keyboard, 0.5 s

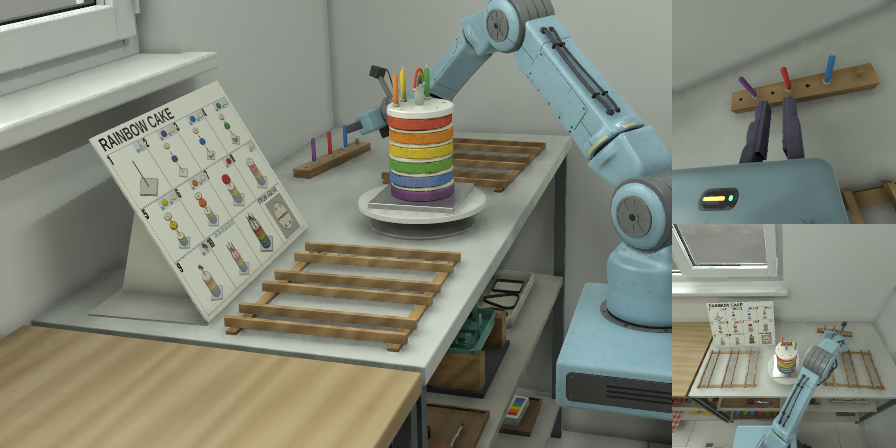R 18 479 2094, -78 37 50, 54 1 84, 15. Base. Camera 570, -2 31 95, 100 5 0

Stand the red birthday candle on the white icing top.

> a5 f6 w9 e2
